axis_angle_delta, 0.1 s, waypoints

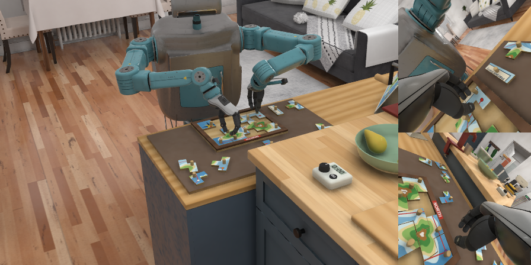R 602 12 89, 0 0 -100, 77 64 0, 19, tips 15 30 124, 23 64 125, 7 63 125. L 412 170 69, 0 -3 -100, 99 10 -1, 17, tips 16 -31 124, 24 -63 125, 7 -63 125. Base. Camera 2191 -370 968, -87 15 -48, 20 98 -6

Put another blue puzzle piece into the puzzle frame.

right position: -0.1 0.0 0.0; rotation: 0.11 -0.24 -0.96 0.5; gripper: 1.9; thumb: 0.0 -0.1 0.0; index: 0.0 0.1 0.0; middle: 0.0 0.0 0.0
left position: -3.5 7.9 0.0; rotation: 0.07 -0.02 -1.00 20.9; gripper: 1.7; thumb: 0.0 0.0 0.0; index: 0.0 0.1 0.0; middle: 0.0 0.0 0.0
